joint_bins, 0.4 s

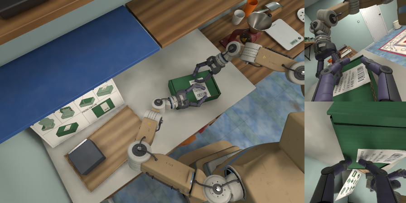R joints 109 -8 -124 43 -21 49 2, 538 84 936, 4 65 -76, -100 5 -1, 15, tips 0 -16 146, 0 15 146. L joints 85 50 -107 93 12 48 138, 432 98 966, -2 -100 -5, -87 4 -49, 26, tips 0 22 146, 0 -21 146. Torso joints 398. Base. Camera 126 478 1874, 36 -13 -93, -34 -94 0

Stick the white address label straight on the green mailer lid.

127 126 126 123 129 131 128 13 128 139 126 128 125 128 128 128 128 128 128 128 128 52 128 128 128 128 128 128 128 128 128 128
